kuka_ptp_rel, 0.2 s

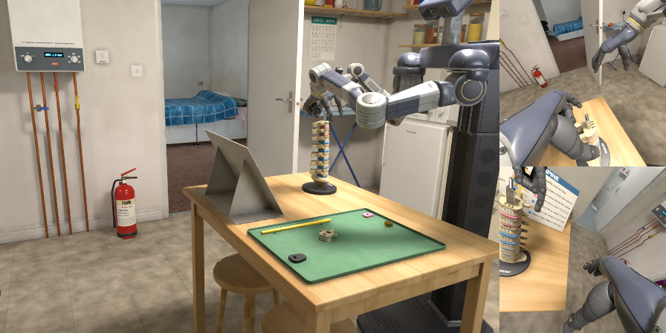R joints 101 60 -56 117 73 -95 0, 352 -422 1038, 0 0 -100, 100 0 0, 96, tips 15 -12 123, 21 106 124, 4 106 125, -13 107 122, -28 104 102. L joints -3 78 -63 67 93 -71 6, 432 -197 1060, -43 -19 -88, -40 92 0, 54, tips 15 0 124, 15 -95 125, 7 -43 74, -10 -40 66, -22 -39 60. Torso joints 583. Base. Camera 822 1497 1275, -5 -97 -25, -100 5 1

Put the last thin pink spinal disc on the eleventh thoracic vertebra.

R: PTP_REL {A1 -0.10, A2 0.18, A3 0.13, A4 -0.01, A5 0.12, A6 -0.08, A7 0.15}
L: PTP_REL {A1 0.73, A2 4.67, A3 1.56, A4 0.49, A5 2.76, A6 -3.13, A7 2.37}
L: GRIP(38.8)
L: SET_thumb({thumb_x 0.0, thumb_y -6.7, thumb_z -9.1})
L: SET_index({index_x 0.1, index_y 11.2, index_z -14.2})
SET_torso({t1 -0.9})
